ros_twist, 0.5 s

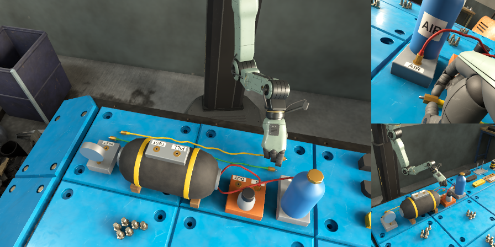R 667 92 840, 19 19 -96, 93 -34 12, 3, tips 23 40 128, 24 70 131, 8 54 76, -14 52 67. Base. Camera 1201 -238 1790, -60 -1 -80, 2 100 -3

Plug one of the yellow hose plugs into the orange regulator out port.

twist: {linear: {x: 0.033, y: -0.081, z: 0.049}, angular: {x: -0.55, y: -0.14, z: 0.84}}
gripper: {position: 0.000}
thumb: {thumb_x: 0.003, thumb_y: 0.013, thumb_z: -0.008}
index: {index_x: 0.002, index_y: -0.012, index_z: -0.008}
middle: {middle_x: 0.000, middle_y: 0.000, middle_z: 0.000}
ring: {ring_x: 0.000, ring_y: 0.000, ring_z: 0.000}
cmd_vel: {linear: {x: 0.000, y: 0.000}, angular: {z: 0.000}}
